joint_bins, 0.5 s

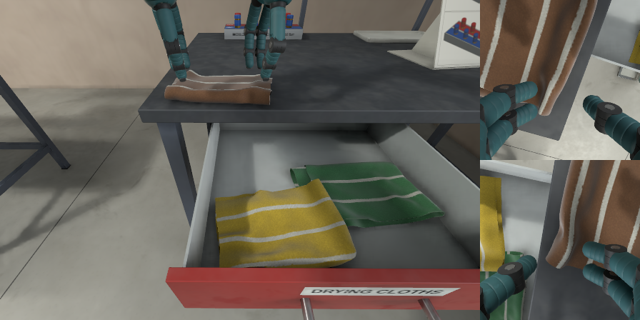R joints 89 27 -64 57 84 -88 34, 574 -37 926, -1 10 -100, 97 24 2, 42, tips 0 -30 146, 12 29 147, -12 29 147. L joints 88 38 -70 68 -92 84 -119, 576 109 924, 3 -8 -100, -97 -25 -1, 42, tips 0 30 146, 12 -29 147, -12 -29 147. Torso joints 480. Base. Head 0 42. Camera 192 0 1040, 74 0 -67, 0 -100 0

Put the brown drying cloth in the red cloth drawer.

137 106 128 80 127 130 104 85 128 128 128 128 128 128 128 128 128 131 119 128 98 129 127 105 84 128 128 128 128 128 128 128 128 128 128 128 128 128 128 128
